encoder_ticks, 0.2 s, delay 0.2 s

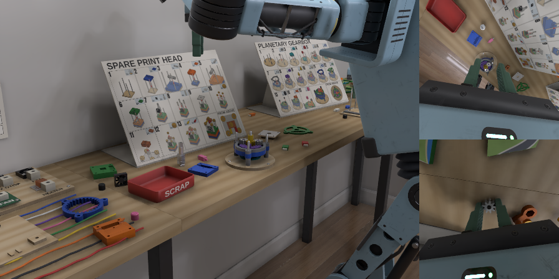R joints 84 73 -89 56 -83 67 -130, 415 -682 12, 0 -1 -100, -93 -37 0, 26. L joints 117 71 -77 115 -79 107 -99, 399 370 301, 1 0 -100, 57 -82 1, 33. Torso joints 467. Base. Camera -386 1211 429, 63 -71 -30, -75 -66 0
3002,2883,1038,2690,1099,2810,569,26,3374,2858,1172,3355,1151,3265,917,33,467,0,0,2048

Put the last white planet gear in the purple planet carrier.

3005,2887,1041,2694,1101,2813,569,0,3376,2857,1173,3354,1152,3266,918,33,467,0,0,2048
